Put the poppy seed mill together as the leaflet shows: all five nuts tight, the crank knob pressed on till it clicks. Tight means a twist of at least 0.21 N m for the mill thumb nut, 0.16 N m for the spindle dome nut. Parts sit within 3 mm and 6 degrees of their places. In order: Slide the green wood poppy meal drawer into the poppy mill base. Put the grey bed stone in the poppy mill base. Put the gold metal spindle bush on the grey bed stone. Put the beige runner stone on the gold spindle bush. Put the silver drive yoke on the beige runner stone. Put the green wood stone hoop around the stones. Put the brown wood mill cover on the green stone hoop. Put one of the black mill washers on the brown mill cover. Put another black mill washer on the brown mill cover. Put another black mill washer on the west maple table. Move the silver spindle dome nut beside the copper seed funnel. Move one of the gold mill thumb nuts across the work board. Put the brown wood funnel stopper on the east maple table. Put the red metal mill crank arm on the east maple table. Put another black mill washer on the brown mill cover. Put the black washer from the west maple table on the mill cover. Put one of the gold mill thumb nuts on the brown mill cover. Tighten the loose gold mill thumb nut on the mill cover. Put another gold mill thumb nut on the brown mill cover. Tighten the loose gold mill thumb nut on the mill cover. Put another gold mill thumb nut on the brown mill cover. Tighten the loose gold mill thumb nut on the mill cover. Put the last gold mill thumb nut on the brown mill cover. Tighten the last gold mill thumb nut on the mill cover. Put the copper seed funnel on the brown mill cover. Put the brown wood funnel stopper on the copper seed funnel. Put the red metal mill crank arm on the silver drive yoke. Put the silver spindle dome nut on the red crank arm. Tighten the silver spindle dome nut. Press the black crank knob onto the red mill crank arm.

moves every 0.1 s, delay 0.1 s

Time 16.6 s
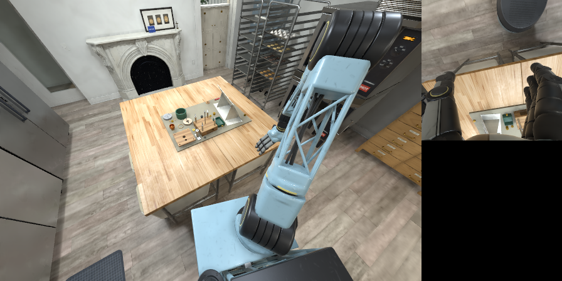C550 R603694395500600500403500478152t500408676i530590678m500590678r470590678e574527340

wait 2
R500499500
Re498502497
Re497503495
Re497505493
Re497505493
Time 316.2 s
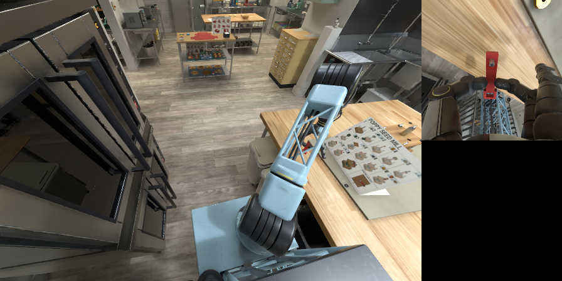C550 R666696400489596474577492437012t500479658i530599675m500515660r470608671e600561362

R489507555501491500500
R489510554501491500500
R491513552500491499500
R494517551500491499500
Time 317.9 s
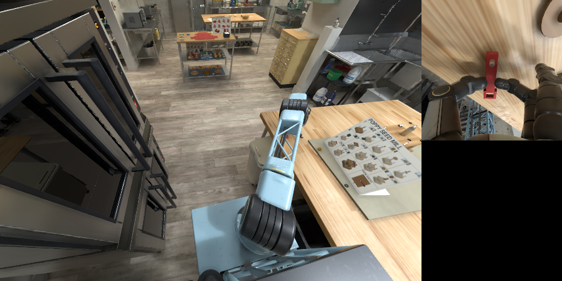C550 R659717451500596472593489464012t500479658i530599675m500515660r470608671e597607383

R500508500504499494500
R499507500
R499505499
R500504499
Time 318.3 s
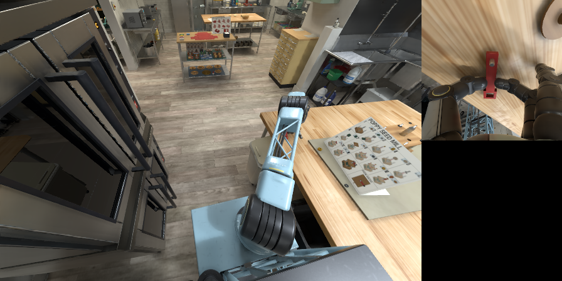C550 R659719451505597475592486464012t500479658i530599675m500515660r470608671e595603383

R500501500
hold
hold
hold
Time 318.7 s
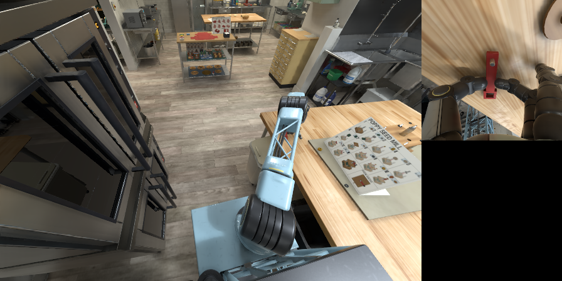C550 R659720451506597475592485464012t500480657i530599675m500515660r470608671e594604383

hold
hold
Rt500504498m500493496r500501500
Rt500500501m500499500
Rt500499500m500501500
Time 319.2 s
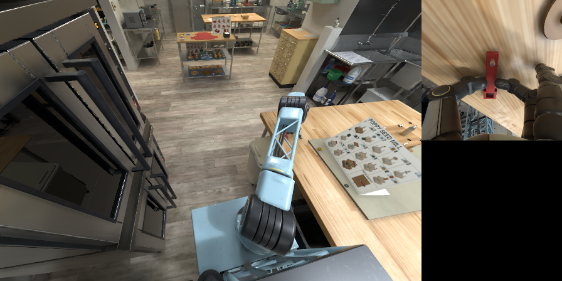C550 R659720451506597475592485464013t500479657i530599675m500515660r470607671e594604383

Rr500500501
Rt500498500m500502500r500500501
Rt500498500m500502500r500499501
Rt500495500i500502499m500506500r500501499
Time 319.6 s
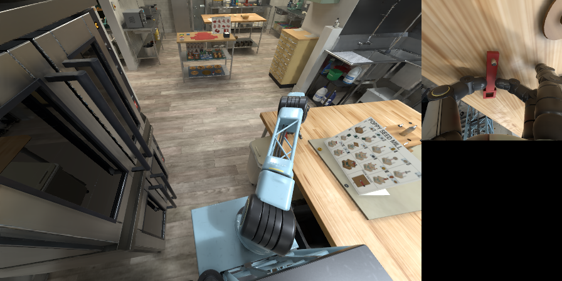C550 R659720451506597475592485464015t500478658i530599675m500517660r470607671e594604383

Rt500492500i500513492m500509500r500509493
Rt500494500i500519488r500511491
Rt500497500i500518488r500512491
Ri500511492r500509493
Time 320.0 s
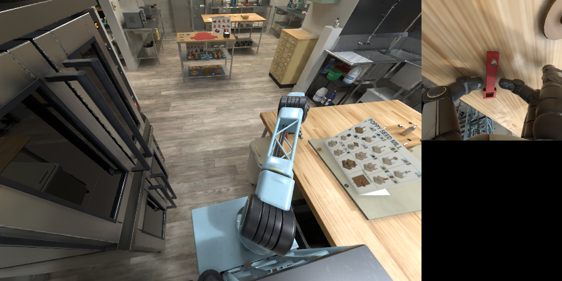C550 R659720451506597475592485464030t500472658i530613666m500525660r470611668e594604383

Ri500507494
Ri500505495r500505496
Ri500505496
Rr500505496
Rr500505496
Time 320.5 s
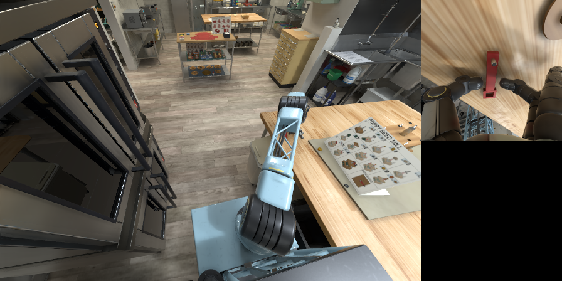C550 R659720451506597475592485464031t500471658i530620661m500526660r470616664e594604383

Ri500504496r500505496
Rr500505496
Rr500505496
R500496500i500504496
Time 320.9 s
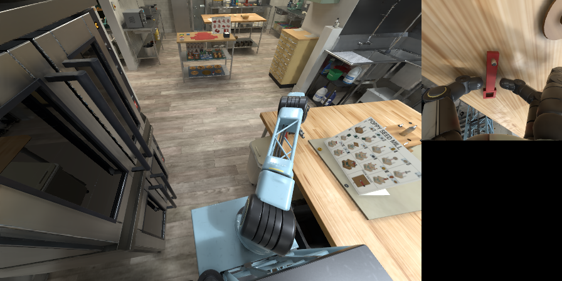C550 R659720451506597475592485464031t500471658i530622659m500526660r470621660e594604383

R500489500i500503497
R500478498r500502498
R501467495500501500500
R503463485501505500500
